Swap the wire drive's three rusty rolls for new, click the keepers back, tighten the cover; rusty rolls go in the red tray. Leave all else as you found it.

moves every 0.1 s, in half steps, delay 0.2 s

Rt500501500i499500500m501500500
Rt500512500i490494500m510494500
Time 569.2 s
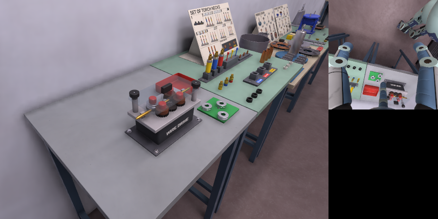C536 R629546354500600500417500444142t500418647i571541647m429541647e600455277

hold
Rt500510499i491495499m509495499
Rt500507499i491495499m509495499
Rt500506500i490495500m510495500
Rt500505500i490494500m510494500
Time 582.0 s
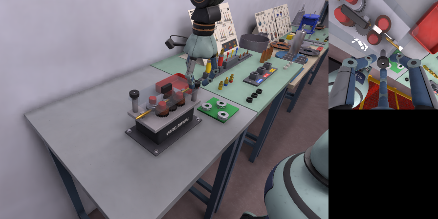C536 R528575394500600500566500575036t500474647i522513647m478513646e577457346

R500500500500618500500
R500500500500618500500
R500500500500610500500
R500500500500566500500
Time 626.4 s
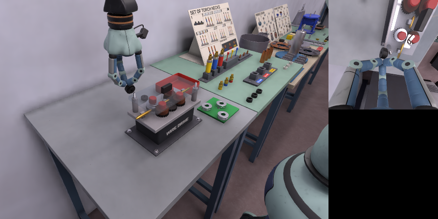C536 R474569377500600500539500408003t500489643i507503641m491503642e548471348

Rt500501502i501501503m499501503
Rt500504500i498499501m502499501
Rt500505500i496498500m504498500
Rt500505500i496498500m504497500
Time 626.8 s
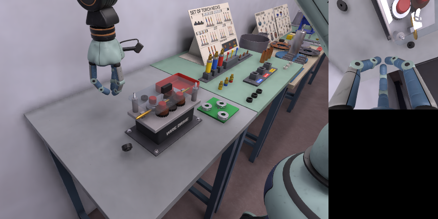C536 R464576379500600500487500401010t500486647i511506646m489506646e539479351

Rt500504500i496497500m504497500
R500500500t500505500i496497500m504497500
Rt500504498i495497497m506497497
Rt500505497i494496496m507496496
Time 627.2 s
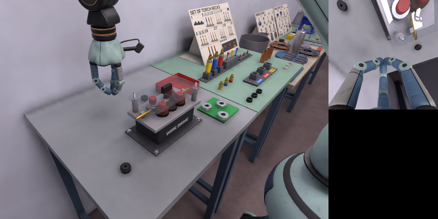C536 R464576379500600500488500401001t500492647i507504647m493504647e540478350

R507486486500510500500t500503498i496498497m504497497
R519456456500528500500t500492500i506503499m494503499
R533432429500542500500t500480500i517510500m483510500
R542424409500548500500t500476500i521512500m479513500
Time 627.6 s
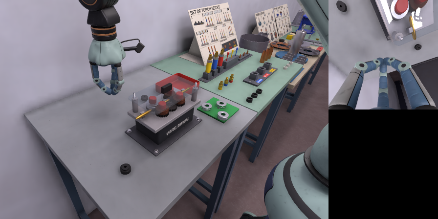C536 R465575378500600500485500401000t500492647i507504647m494504647e540478350

R548444399498548499500m483510500
R549486397498548499500
R541538411499548497500
R531588433499548497500
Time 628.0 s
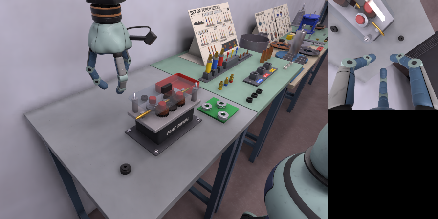C536 R473560359499600501453500412043t500469647i525514647m475514647e553466340

R519620458498546499500
R511634474497542501500
R505630485497532501500
R504620493
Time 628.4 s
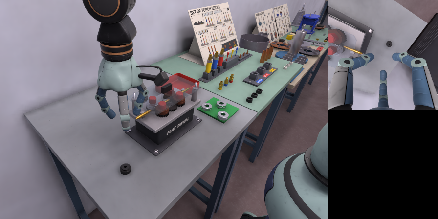C536 R480577343500600501425501434050t500467647i528516646m472516646e552465336

R503590499500504500500
R502544501
hold
R500498500
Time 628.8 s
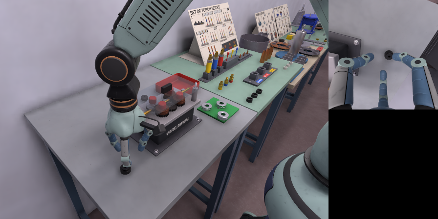C536 R481602341501600500416501446050t500467647i528516646m472516646e539475337

hold
hold
hold
R501518494
R502536487
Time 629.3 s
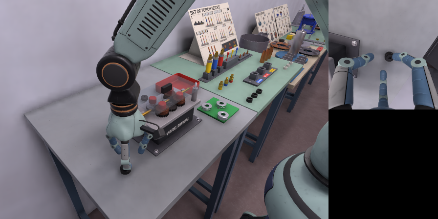C536 R481603341500600500416500446050t500467647i528516646m472516646e539475337

R501538489
R502530496
R500516500
hold
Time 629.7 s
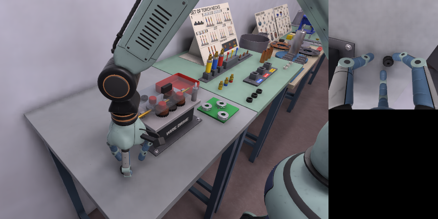C536 R481609339501600500416501446050t500467647i528516646m472516646e535478337

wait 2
Ri492495502m508495502
hold
Ri492495502m508495502
Ri490495501m509495501
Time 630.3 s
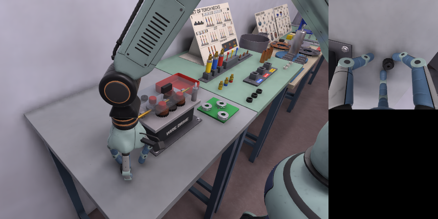C536 R481611339500600500416500446048t500467647i527515647m473516647e534479337

Ri489494499m511494499
Ri489495499m511495499
Ri486494497m513495498
Ri485495496m514496497
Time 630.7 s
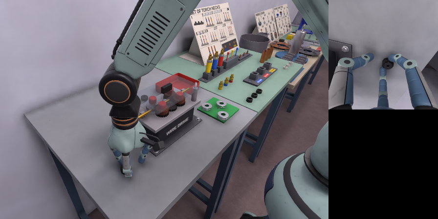C536 R481611339500600500416500446036t500467647i520510650m480510650e534479337

Ri485496496m514497496
hold
hold
R502494501
R502476501500494500500
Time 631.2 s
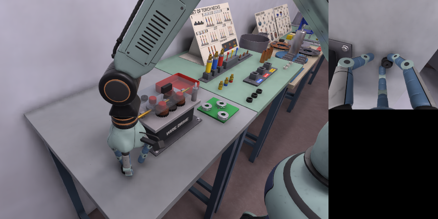C536 R481611339500600500416500446034t500467647i519508652m481508652e535479337

R495436506500472500500
R486404515500448500500
R466398537500436500500
R446414560501434498500
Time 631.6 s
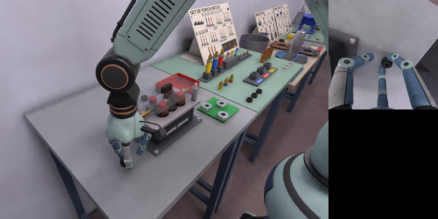C536 R480601340500600500425500434034t500467647i519508652m480508652e538475337

R427448580501434498500
R418486589500434500500
R415522592502432501500
R421548584502438501500
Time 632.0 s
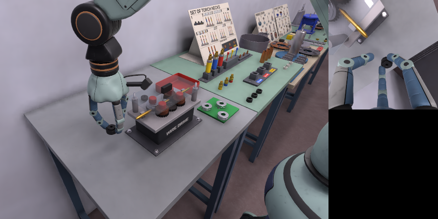C536 R468585355500600500466500406034t500467647i519508652m480508652e541474340

R439570566501462503500
R461576543501488503500
R480548522
R493518505
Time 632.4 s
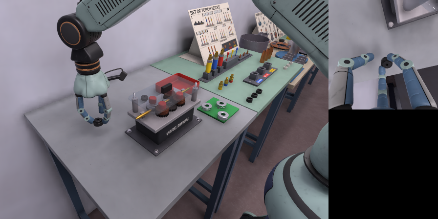C536 R453597371501600499501499400034t500467647i519508652m480508652e528491349

hold
hold
R502502496524500501500
R503504490548502501500
